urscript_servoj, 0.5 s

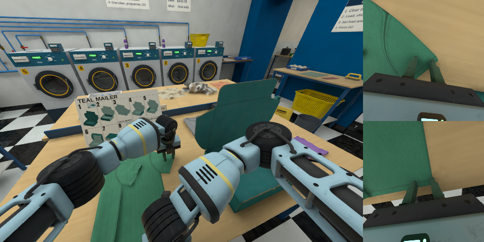R joints 109 8 -106 123 -105 79 106, 276 13 14, 0 1 -100, 19 -98 -1, 33. L joints 101 -2 -83 48 -106 86 -119, 602 -5 15, 0 1 -100, 20 -98 -1, 31. Torso joints 418. Base. Head -8 35. Camera 194 -12 522, 81 -12 -57, -14 -99 0
servoj([1.9076, 0.1377, -1.8514, 2.1525, -1.8284, 1.3763, 1.8583]) # right
rq_move(179) # right
servoj([1.7691, -0.0402, -1.4550, 0.8373, -1.8459, 1.5013, -2.0700]) # left
rq_move(182) # left
set_torso([0.418])
set_base([0.000, 0.000, 0.0000])
set_head([-0.1408, 0.6103])

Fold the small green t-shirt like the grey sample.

servoj([1.9057, 0.1394, -1.8550, 2.1497, -1.8327, 1.3739, 1.8553]) # right
rq_move(191) # right
servoj([1.7675, -0.0479, -1.4551, 0.8181, -1.8419, 1.5022, -2.0813]) # left
rq_move(192) # left
set_base([0.000, 0.000, 0.0001])
set_head([-0.1400, 0.6127])
